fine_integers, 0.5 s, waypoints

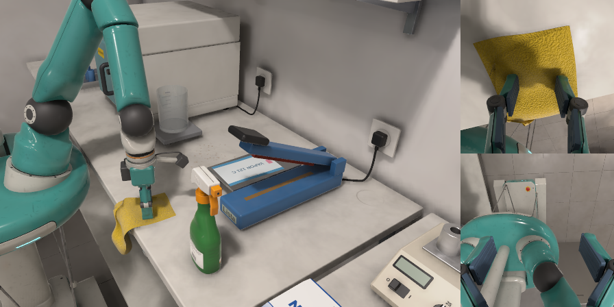R 345 -170 366, 0 0 -100, 0 -100 0, 96. L 320 333 16, -1 1 -100, 93 -37 -1, 45. Camera 1027 89 596, -71 49 -51, 56 83 2
34494,-17032,36556,31414,-17,-12,9599,32017,33259,1639,-25865,-17622,-11,4467

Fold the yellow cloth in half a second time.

34511,-17030,36553,31417,-17,-9,9600,31563,31756,1426,-24048,-20162,49,4446
